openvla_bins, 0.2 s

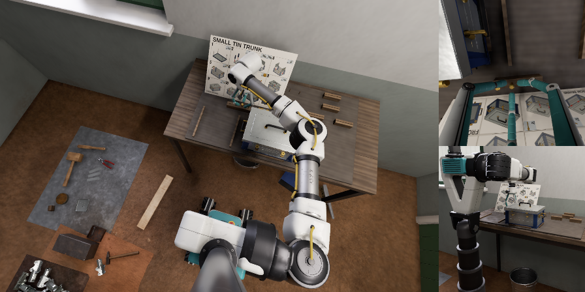R 122 -223 1137, 0 36 93, -61 -74 29, 28, tips 0 -20 199, 18 10 200, -17 10 200. Base. Camera 1051, 0 -36 -93

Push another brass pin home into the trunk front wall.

128 128 128 128 128 128 40 128 128 128 128 128 128 128 128 128 128 128 128
